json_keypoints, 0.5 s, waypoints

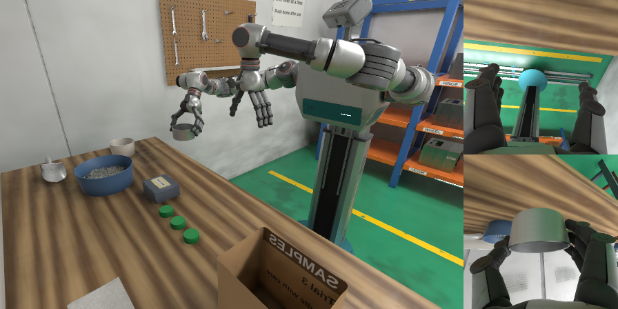R 611 -378 154, 56 32 -76, -50 87 0, 88, tips 0 -56 145, 23 46 147, 0 50 146, -23 47 147. L 553 -76 262, 0 0 -100, 0 -100 0, 126, tips 0 76 145, 23 -74 147, 0 -74 147, -23 -74 147. Base. Camera 1127 456 481, -62 -66 -42, -73 68 1
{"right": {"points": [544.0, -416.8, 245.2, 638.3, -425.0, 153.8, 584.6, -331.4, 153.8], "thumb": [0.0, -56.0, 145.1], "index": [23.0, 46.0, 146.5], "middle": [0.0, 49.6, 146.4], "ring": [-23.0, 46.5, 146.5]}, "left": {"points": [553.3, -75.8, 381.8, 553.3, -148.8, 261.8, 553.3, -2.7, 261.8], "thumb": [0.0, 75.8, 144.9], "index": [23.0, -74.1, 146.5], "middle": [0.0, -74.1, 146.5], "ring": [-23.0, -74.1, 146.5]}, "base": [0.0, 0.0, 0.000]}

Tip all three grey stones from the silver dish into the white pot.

{"right": {"points": [544.0, -416.5, 245.5, 634.6, -418.3, 154.1, 588.4, -337.5, 154.1], "thumb": [0.0, -41.8, 145.6], "index": [23.0, 38.2, 146.4], "middle": [0.0, 38.4, 146.3], "ring": [-23.0, 38.6, 146.4]}, "left": {"points": [553.4, -75.4, 381.9, 553.4, -148.6, 261.9, 553.4, -2.5, 261.8]}, "base": [-3.4, -134.9, 0.000]}
